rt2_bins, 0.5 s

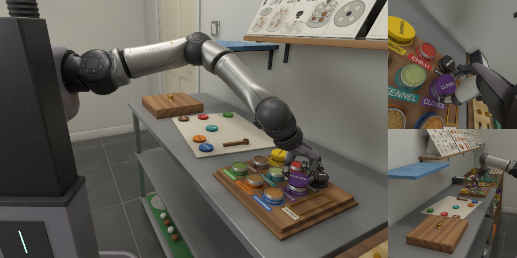R -84 -690 66, 0 0 -100, 12 -99 0, 47, tips 13 9 104, 20 68 105, 5 68 105, -9 36 47. Base. Camera -619 -427 416, 92 1 -38, 1 -100 0

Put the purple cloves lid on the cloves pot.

0 127 128 119 128 128 128 154 128 128 128 128 128 128 128 128 128 128 128 128 128 128 128
